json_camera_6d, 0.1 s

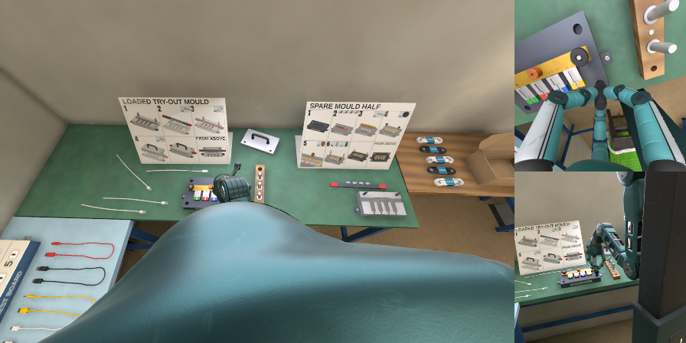R -103 111 775, 1 47 88, 62 69 -37, 11, tips 0 -13 150, 12 7 150, -12 7 150. Base. Camera 821, 0 -46 -89
{"arm": {"position": [-0.103, 0.111, 0.775], "rotation": [0.786, -0.549, 0.285, 0.619, 0.691, -0.374], "gripper": 0.011, "thumb": [0.000, -0.013, 0.150], "index": [0.012, 0.007, 0.150], "middle": [-0.012, 0.007, 0.150]}, "base": [0.000, 0.000, 0.000]}

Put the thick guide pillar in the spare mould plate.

{"arm": {"position": [-0.103, 0.112, 0.777], "rotation": [0.786, -0.547, 0.290, 0.619, 0.688, -0.379], "gripper": 0.010, "thumb": [0.000, 0.007, 0.138], "index": [-0.015, -0.009, 0.130], "middle": [0.015, -0.008, 0.129]}, "base": [0.000, 0.000, 0.000]}
